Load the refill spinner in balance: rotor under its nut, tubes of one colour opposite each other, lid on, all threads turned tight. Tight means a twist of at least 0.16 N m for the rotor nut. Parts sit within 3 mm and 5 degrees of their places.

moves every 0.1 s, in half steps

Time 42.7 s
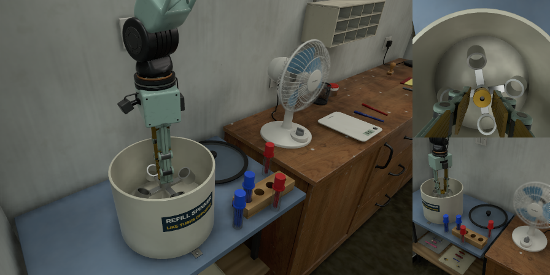C532 R469616398500600500458500591040e528443345

R500500500500418500500
R500500500500418500500
R500500500500416500500
R500500500500418500500
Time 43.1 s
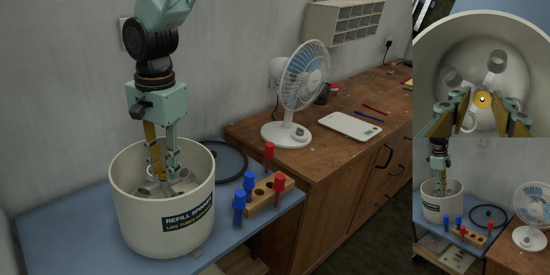C532 R469616398500600500413500550040e528443345

R500500500500424500500
R500500500500448500500
hold
hold
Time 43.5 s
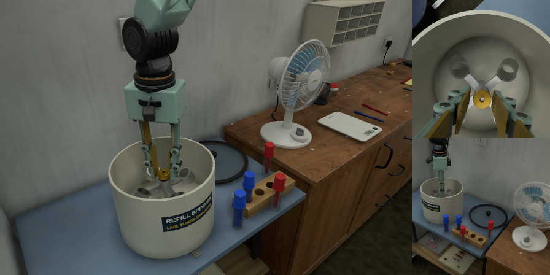C532 R469616398500600500402500521040e528443345

R500500500500502500460
hold
hold
hold
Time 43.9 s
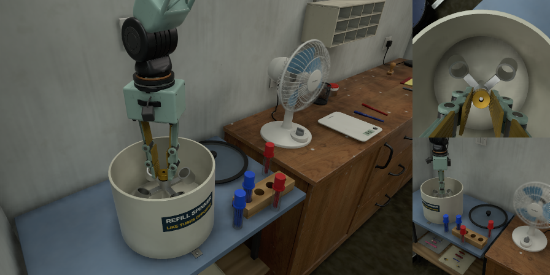C532 R469616398500600500402500522031e528444345

hold
hold
R503500500500530500500
R503500500500562500500
R503500500500580500500
